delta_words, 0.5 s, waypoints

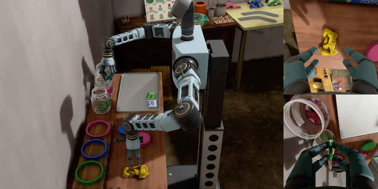R -279 1077 1686, -8 94 -32, 97 -1 -26, 2, tips 19 -9 129, 19 9 129, -19 9 129, -19 -10 129. L -102 1156 1079, 0 100 -1, -4 0 100, 66, tips 19 41 131, 19 -41 131, -19 -41 131, -19 41 131. Base. Camera 1272, -3 59 81, 100 6 0

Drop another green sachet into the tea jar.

R left 52 down 13 near 81 tipnear 7 tipleft 2 close 2t500504499i500494497m500494497r500506497 L near 1 open 1t500500500i500500500m500499500r500500500 B500500500
